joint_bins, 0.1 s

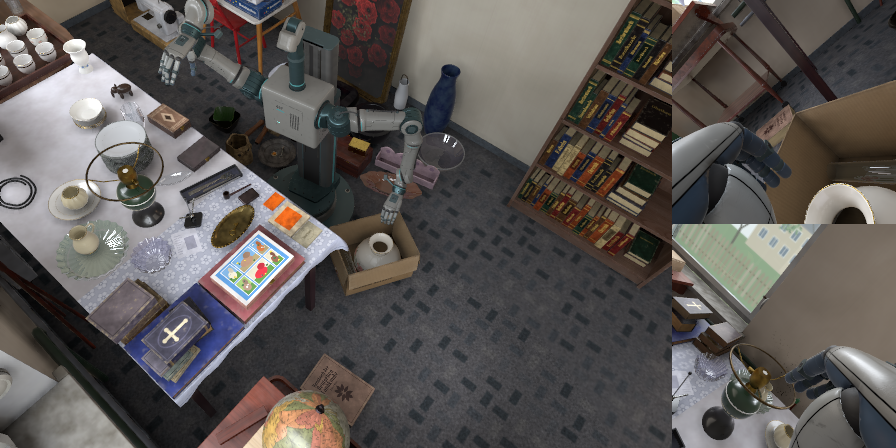R joints 154 53 94 91 -42 -124 82, 422 -222 1138, 34 0 -94, 94 0 34, 93, tips 15 -10 122, 21 103 119, 4 105 123, -13 105 119, -28 101 98. L joints 76 121 14 97 76 -54 -168, 64 485 341, 19 4 -98, -98 0 -19, 46, tips 15 -17 122, 21 -78 123, 4 -78 123, -13 -78 119, -28 -80 107. Torso joints 487. Camera 1319 809 2258, -48 -23 -84, -48 88 4

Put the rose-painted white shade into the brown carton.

128 128 128 128 128 128 128 255 128 128 128 128 128 128 128 128 128 128 128 128 128 128 128 128 128 128 128 128 128 128 126 128 128 128 128 128 128 128 128 128 128 128 128 128 128 128 128
